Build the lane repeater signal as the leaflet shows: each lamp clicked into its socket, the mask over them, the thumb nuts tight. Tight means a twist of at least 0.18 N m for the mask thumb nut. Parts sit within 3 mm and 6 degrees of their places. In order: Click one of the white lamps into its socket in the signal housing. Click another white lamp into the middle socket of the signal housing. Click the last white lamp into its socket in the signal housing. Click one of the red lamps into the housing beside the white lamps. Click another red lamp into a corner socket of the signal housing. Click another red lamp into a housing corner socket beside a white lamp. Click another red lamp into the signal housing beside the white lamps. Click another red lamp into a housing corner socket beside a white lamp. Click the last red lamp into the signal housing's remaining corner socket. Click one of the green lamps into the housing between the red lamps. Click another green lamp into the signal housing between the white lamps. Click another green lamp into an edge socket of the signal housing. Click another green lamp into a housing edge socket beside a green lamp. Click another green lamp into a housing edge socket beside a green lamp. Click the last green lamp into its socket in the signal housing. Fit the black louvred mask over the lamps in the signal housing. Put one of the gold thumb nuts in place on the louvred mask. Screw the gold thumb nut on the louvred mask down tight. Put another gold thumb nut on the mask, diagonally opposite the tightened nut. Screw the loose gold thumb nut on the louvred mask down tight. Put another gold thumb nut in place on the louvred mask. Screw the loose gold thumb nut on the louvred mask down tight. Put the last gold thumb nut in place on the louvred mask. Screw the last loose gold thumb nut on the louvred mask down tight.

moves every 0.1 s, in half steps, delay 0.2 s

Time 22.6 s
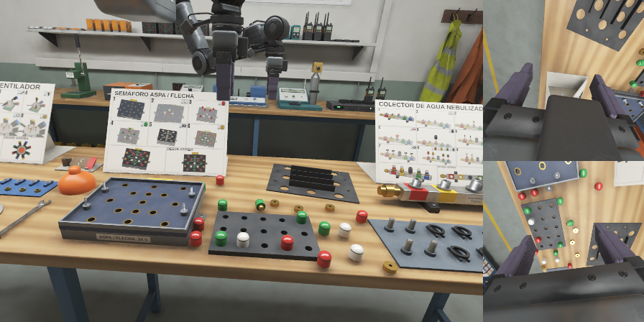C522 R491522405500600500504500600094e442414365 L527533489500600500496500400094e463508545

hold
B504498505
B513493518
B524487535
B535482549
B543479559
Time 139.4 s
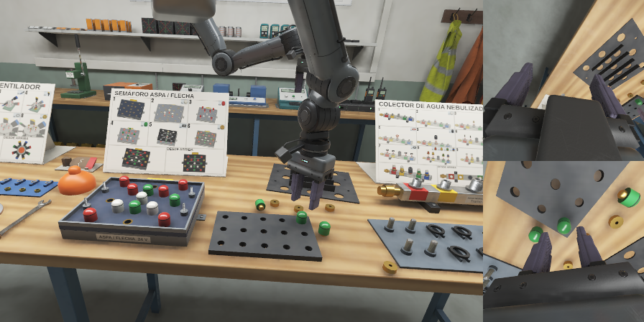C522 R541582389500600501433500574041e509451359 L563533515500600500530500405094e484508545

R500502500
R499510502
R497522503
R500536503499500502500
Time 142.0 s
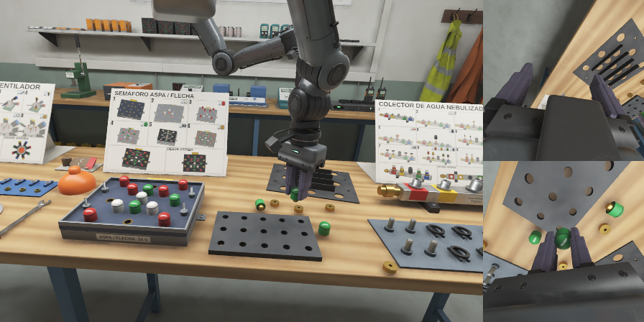C522 R530575388500600499428500569024e506440357 L563533515500600500530500405094e484508545

R399498485500476500500
R399498485500478500500
R399500485501478498500
R399500485501478498500
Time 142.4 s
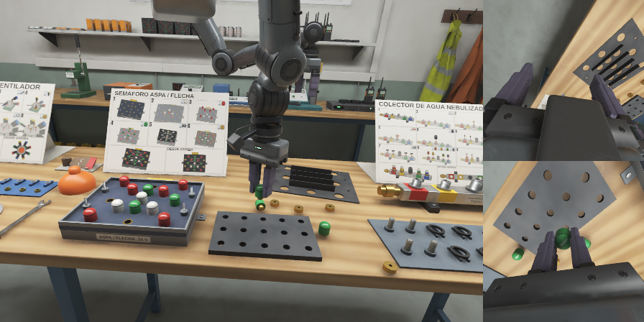C522 R508574385500600499417500555024e505433356 L563533515500600500530500405094e484508545

R399500485500478500500
R400500486500478500500
R400500486500478500500
R399500485500478500500
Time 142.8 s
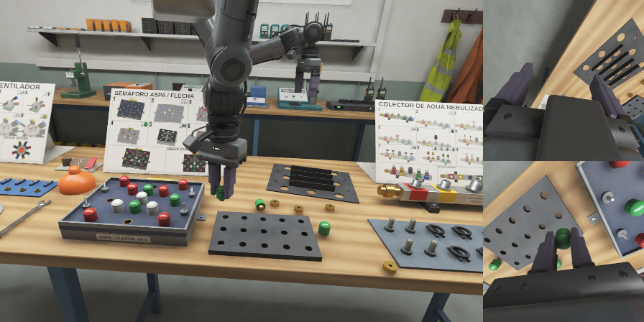C522 R485574382500600500408500540024e504434356 L563533515500600500530500405094e484508545

R399500485500478500500
R399500485500478500500
R400502486500476500500
R402506488500476500500
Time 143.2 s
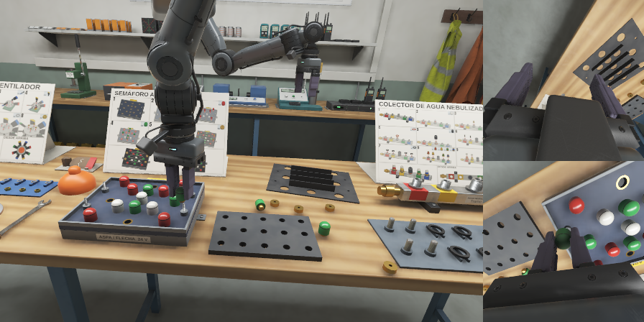C522 R463574379500600500403500524024e500442355 L563533515500600500530500405094e484508545

R409510488500478500500
R422516488500482500500e468556505
R445526492500488500500
R470534496
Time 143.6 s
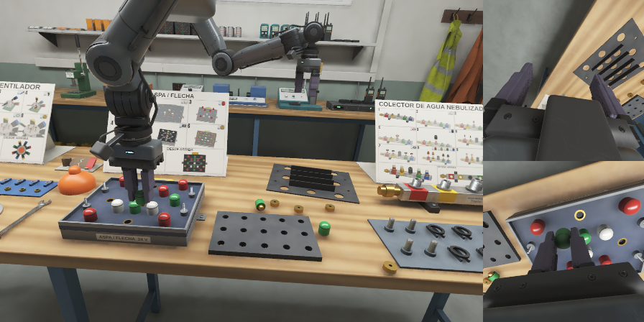C522 R443576376500600500400500507024e492453355 L563533515500600500530500405094e484508545

R483522499
hold
hold
hold
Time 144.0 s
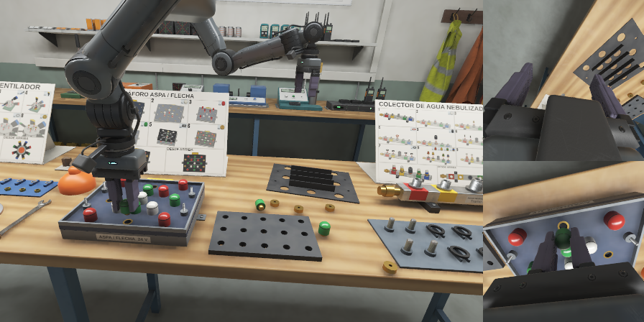C522 R438580375500600500400500505024e489459356 L563533515500600500530500405094e484508545

R500510497
R501518496
R501520498
R500520500
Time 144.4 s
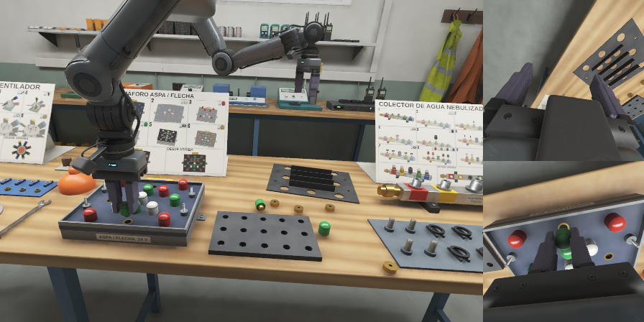C522 R438582375500600500400500505024e489460356 L563533515500600500530500405094e484508545

R499520502
R500518500
R501518498
R500516500
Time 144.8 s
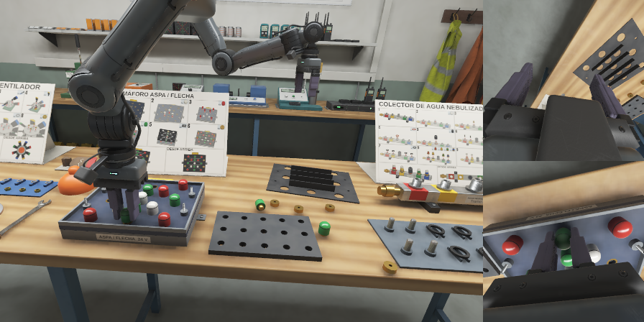C522 R438587375500600500400500505024e488463357 L563533515500600500530500405094e484508545

hold
hold
R501504498
R501498498
R500496500
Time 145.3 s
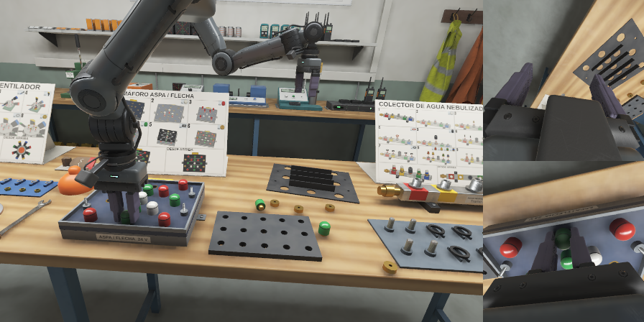C522 R438587375500600500400500505024e488464357 L563533515500600500530500405094e484508545

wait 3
R500496500500500500514
R500496500500500500507
hold
hold
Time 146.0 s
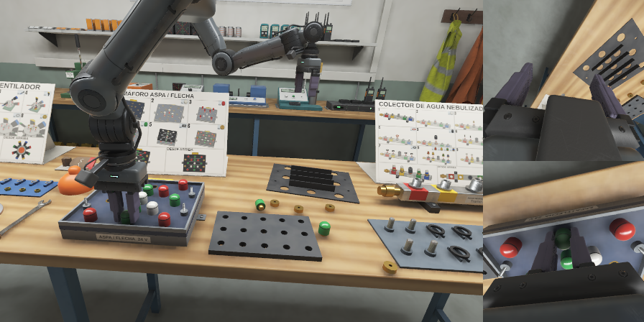C522 R438587375500600500400500505024e488464357 L563533515500600500530500405094e484508545

R501498498
hold
R502488501
R500464500
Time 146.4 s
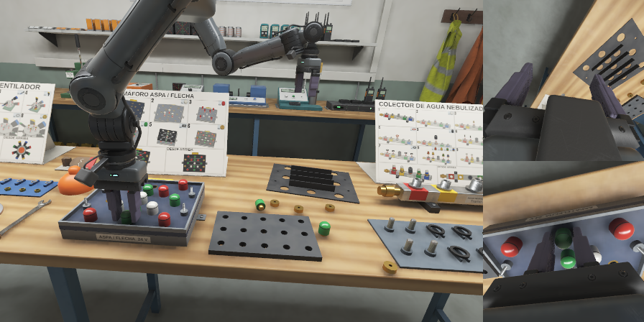C522 R438587375500600500400500505031e488463357 L563533515500600500530500405094e484508545

R518446499
R551442500
R582456504500500500510
R599478505
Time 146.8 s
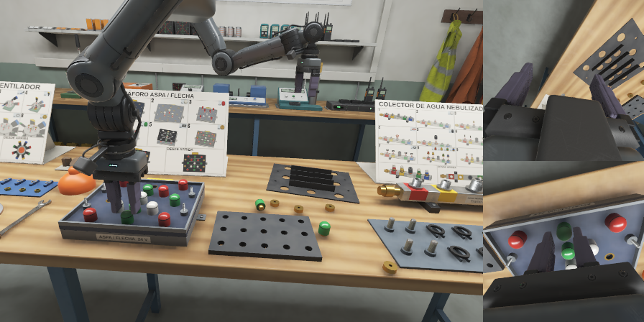C522 R441578375500600500400500505031e493453355 L563533515500600500530500405094e484508545

R606494506
R609498505
R609500505
R606500506
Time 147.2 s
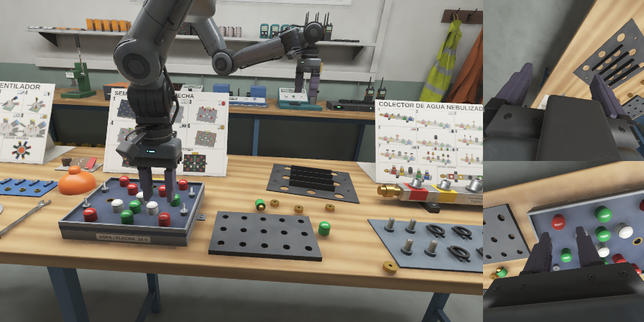C522 R463574376500600500400500505041e501439355 L563533515500600500530500405094e484508545

R607500504
R607500504
R607500504
R607500504
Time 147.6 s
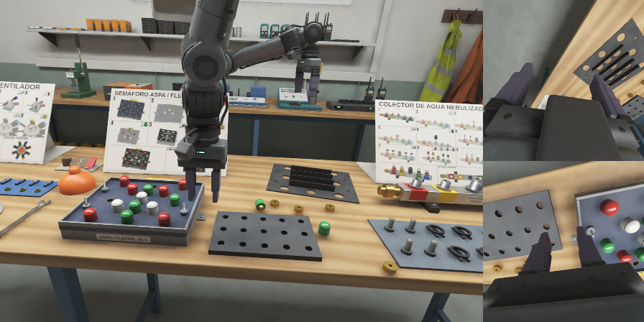C522 R487574377500600500400500505041e504432356 L563533515500600500530500405094e484508545

R609500505
R609500505
R606500506
R606500506
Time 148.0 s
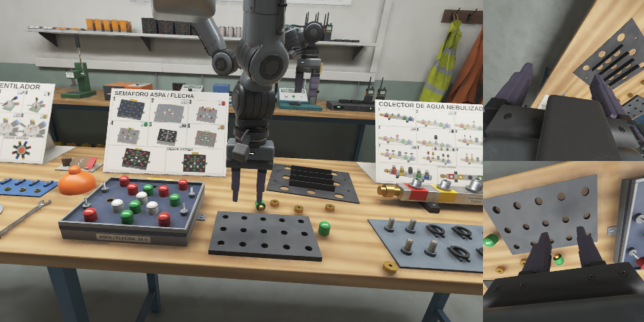C522 R511574378500600500400500505041e505432356 L563533515500600500530500405094e484508545

R607502504
R607504504
R600510506
R586520505
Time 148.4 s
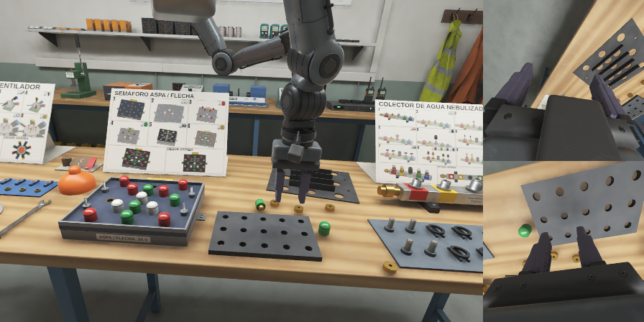C522 R535574379500600500400500505041e507440357 L563533515500600500530500405094e484508545

R562532503
R534544502
R513538500
R503518500
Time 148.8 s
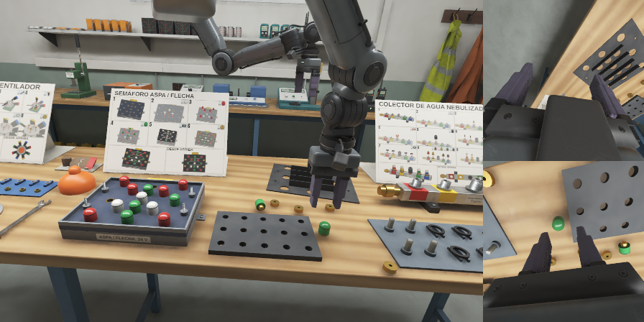C522 R552580380499600500400499505041e510453360 L563533515500600500530500405094e484508545

hold
R500500500
hold
hold
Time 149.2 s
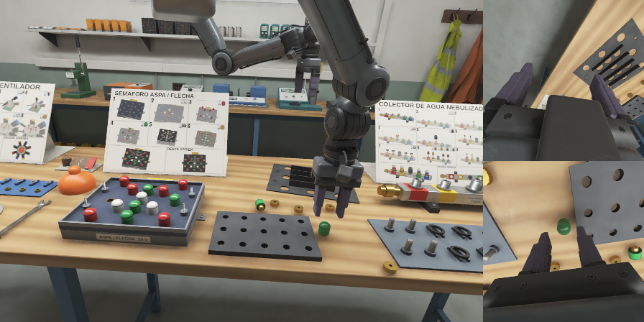C522 R553583380500600500400500505041e510455360 L563533515500600500530500405094e484508545

R498510499
R498522499501500498500
R499536502
R500544503
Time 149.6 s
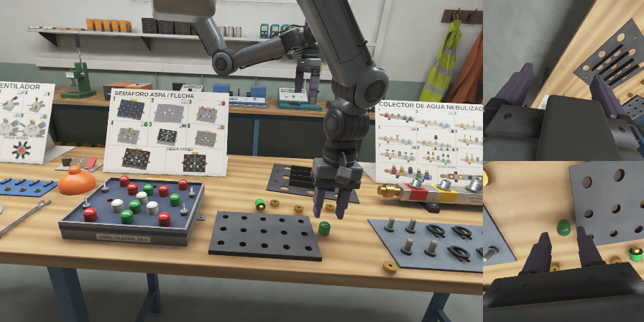C522 R552585380500600500400500505041e510457361 L563533515500600500530500405094e484508545

R502540501
R500530500
hold
R500504500
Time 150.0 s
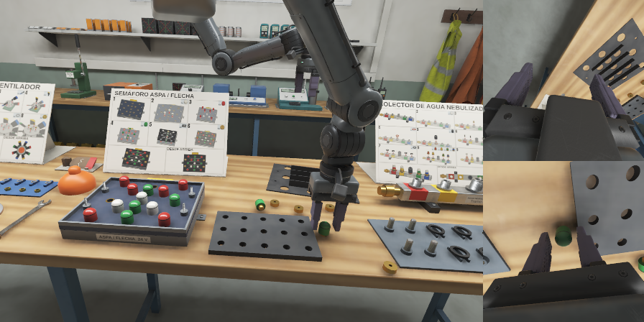C522 R552594380500600501400500505041e511464364 L563533515500600500530500405094e484508545

hold
R500500500500500500460
hold
hold
hold
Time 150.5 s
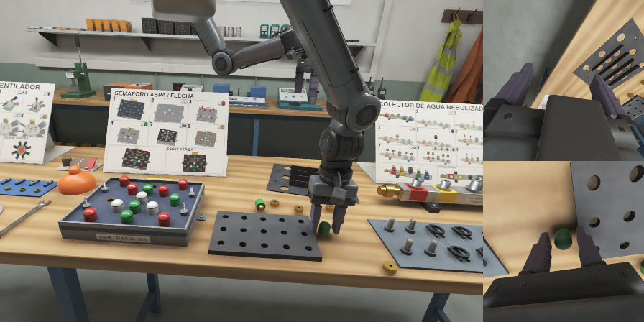C522 R552594380500600500400500505041e511464364 L563533515500600500530500405094e484508545

hold
hold
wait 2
R500476500
R499448502
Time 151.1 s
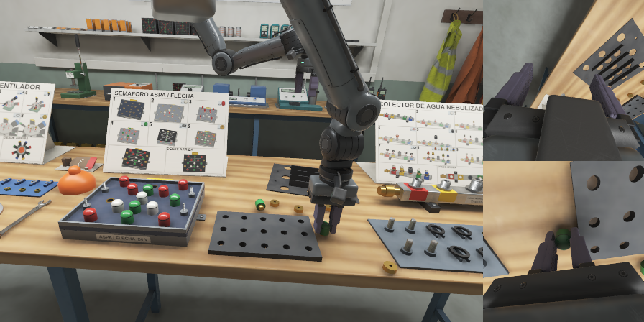C522 R552594380500600500400500505024e511464364 L563533515500600500530500405094e484508545

R492426501
R478418505
R448434517
R419460527
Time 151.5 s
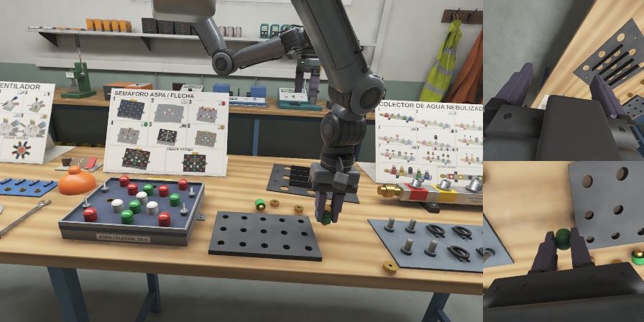C522 R550579381501600500400501505024e509451359 L563533515500600500530500405094e484508545

R402482532
R401492530500500500500
R402498532
R401502533
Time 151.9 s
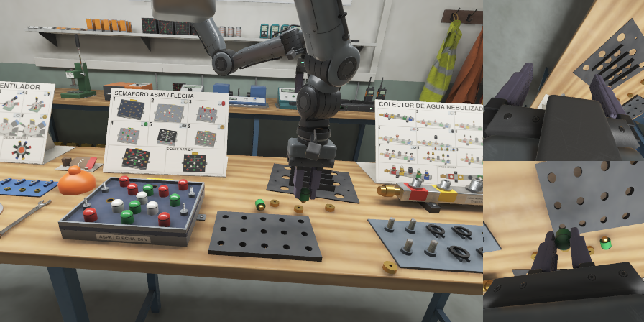C522 R533574386500600500400500505024e506439357 L563533515500600500530500405094e484508545

R400502532
R400500532
R402500532
R402500532
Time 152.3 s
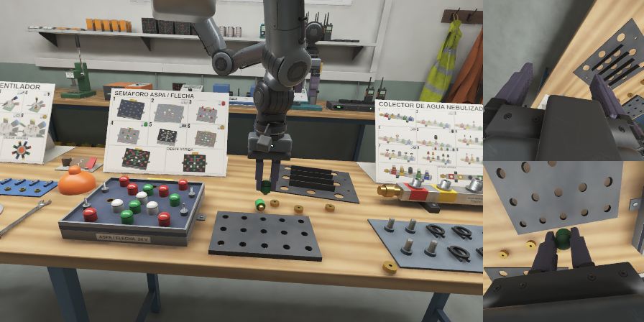C522 R511574393500600500400500505024e505437356 L563533515500600500530500405094e484508545

R400500532
R400500532
R402502532
R402502532
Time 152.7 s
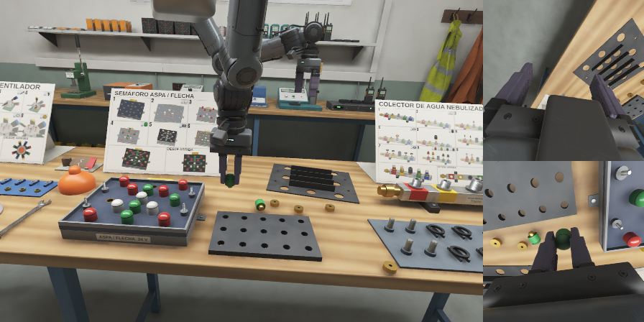C522 R489574401500600500400500505024e503442356 L563533515500600500530500405094e484508545

R401500533
R402500532e463566504
R402502532e457574509
R405504531
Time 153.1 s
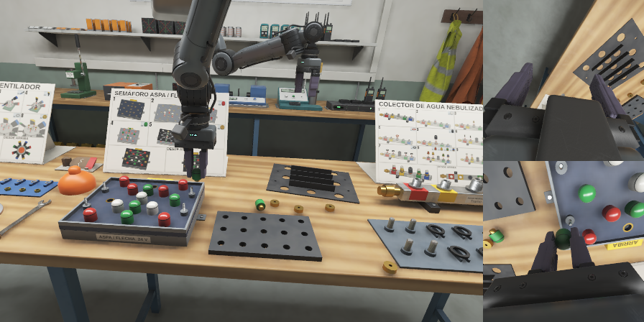C522 R467574408500600500400500505024e496455356 L563533515500600500530500405094e484508545

R411510528
R421516524
R444526519
R467532512
